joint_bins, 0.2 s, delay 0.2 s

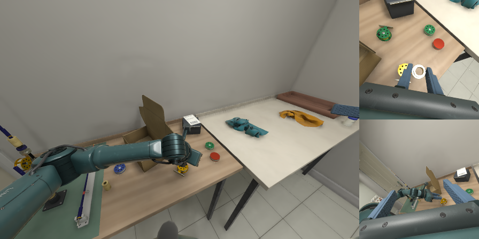R joints -5 48 73 135 -53 80 15, 269 -318 435, 66 75 -7, 66 -62 -42, 110. L joints 69 15 -83 109 -139 78 58, 449 -79 121, 49 -34 -80, -58 -82 -1, 31. Torso joints 382. Base. Head -4 33. Camera 118 -7 530, 83 -6 -55, -8 -100 0

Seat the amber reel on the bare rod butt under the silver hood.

128 128 128 128 128 128 128 255 128 128 128 128 128 128 128 59 128 123 150 138 128 128
